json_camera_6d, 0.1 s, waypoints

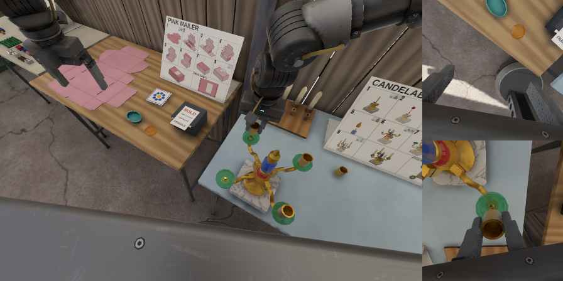R 137 -40 541, 0 54 84, -94 -28 17, 29. L -366 -164 487, 0 54 84, 99 10 -7, 110. Base. Camera 634, 0 -54 -84
{"right": {"position": [0.137, -0.040, 0.541], "rotation": [-0.329, 0.795, -0.509, -0.944, -0.279, 0.175], "gripper": 0.029}, "left": {"position": [-0.366, -0.164, 0.487], "rotation": [0.123, -0.833, 0.540, 0.992, 0.103, -0.067], "gripper": 0.110}, "base": [0.000, 0.000, 0.000]}

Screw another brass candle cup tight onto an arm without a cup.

{"right": {"position": [0.136, -0.025, 0.556], "rotation": [-0.339, 0.794, -0.505, -0.941, -0.285, 0.184], "gripper": 0.000}, "left": {"position": [-0.367, -0.163, 0.486], "rotation": [0.123, -0.833, 0.540, 0.992, 0.103, -0.066], "gripper": 0.110}, "base": [0.000, 0.000, 0.001]}
